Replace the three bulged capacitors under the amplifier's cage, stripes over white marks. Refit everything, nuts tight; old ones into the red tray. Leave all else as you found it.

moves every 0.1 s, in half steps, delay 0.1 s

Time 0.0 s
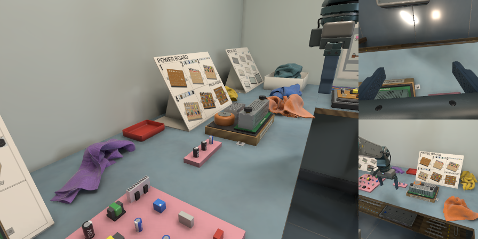C520 R584525365500600500441500419110e659433335

hold
B505500500
B517500500
B533500500
B546500500
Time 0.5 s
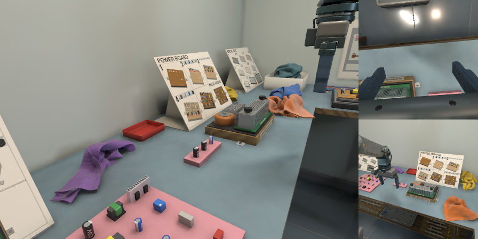C520 R580525367500600500441500419110e657433337

B553500500
B554500500
B549500500
B539500500
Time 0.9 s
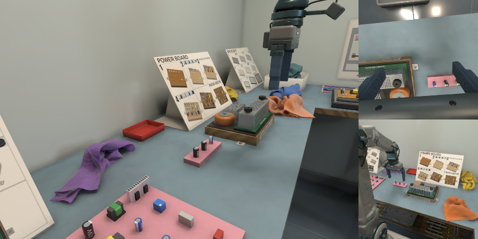C520 R562525380500600500441500419110e640433349

B524500500
hold
hold
hold
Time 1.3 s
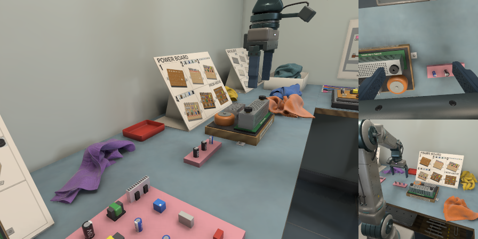C520 R555525385501600500441500419110e631433356

hold
hold
hold
R506500513500504500460
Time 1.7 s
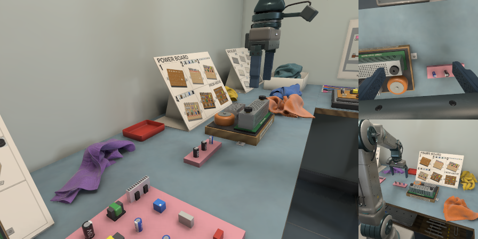C520 R555525385500600500441500419110e631433356

R514500532500512500460
R523500551500536500460
R528500562500564500468
R528500562500584500500
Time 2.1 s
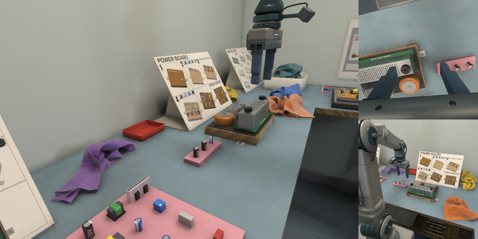C520 R559525393500600500427500432055e631433357

R525500555500596500500
R522500549500600500500
R521500546500600500500
R521500543500600500500
